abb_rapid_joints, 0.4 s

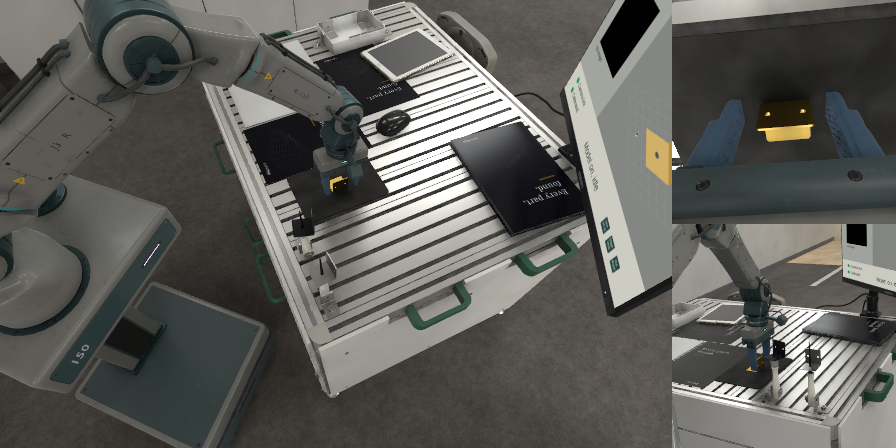R joints -49 56 2 81 -3 43 98, 439 466 29, -1 0 -100, -71 -71 1, 62. Torso joints 554. Camera 633 -35 723, -20 48 -85, 94 35 -2
MoveAbsJ [-49.4,56.1,2.3,81.3,-2.6,43.0,97.7], vmax, fine, tool0;
g_MoveTo 62.4;
Set_torso [554.2];

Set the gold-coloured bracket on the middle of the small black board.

MoveAbsJ [-49.5,50.1,2.2,81.7,-2.1,48.7,97.5], vmax, fine, tool0;
